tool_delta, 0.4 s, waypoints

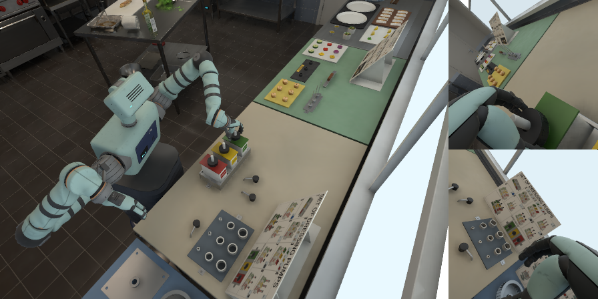R -339 718 350, 0 100 0, 95 0 -32, 57, tips 12 5 104, 20 74 105, 5 74 105. L -6 876 814, 0 100 0, -73 0 -69, 57, tips 13 -5 105, 20 -74 105, 6 -74 106. Base. Camera 1019, -5 77 64, 100 7 0

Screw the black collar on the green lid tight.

R499500500500500500501t499500501m500500500 L501501499500500500490t500496500i500505500m500507500 B500500500
